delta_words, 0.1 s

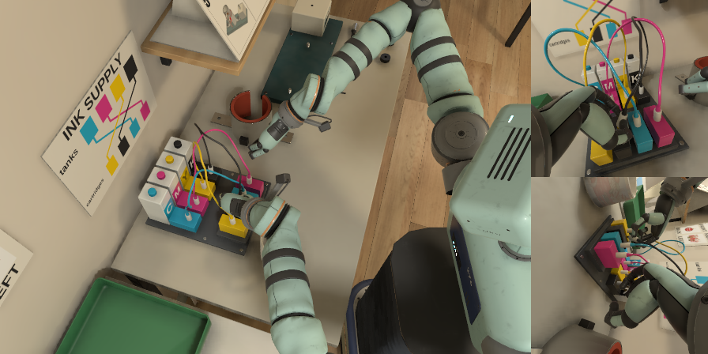R -21 851 582, -46 83 33, -59 -1 -81, 15, tips 13 20 91, 14 59 92, 6 37 62. L -59 852 437, 9 84 53, 99 -1 -15, 2, tips 15 -28 91, 16 -48 92, 6 -37 56. Base. Camera 1739, 0 87 50, 100 0 0

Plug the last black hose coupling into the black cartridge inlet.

R right 0 tipright 1 open 1t500500500i500500500m500500500 L left 2 down 1 tipaway 0 close 2t500496498i501504498m499500500 B500500500
